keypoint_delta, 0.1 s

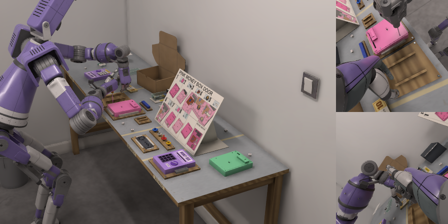R -329 954 2404, -23 -5 97, 97 -9 22, 0, tips 66 95 80, 23 44 59, 5 42 50, -12 41 47. L -282 1054 2502, -30 82 49, -43 -57 70, 18, tips 15 -24 124, 15 -70 125, 7 -43 74, -10 -40 66. Base. Camera 1122, 0 44 90, 100 0 0

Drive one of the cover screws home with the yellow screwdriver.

R510497501455500480452500488t499501500i500504497m500504502r500503499 L500500500498497503502502496t500500500i500501500m500500500r500500499 B500500500
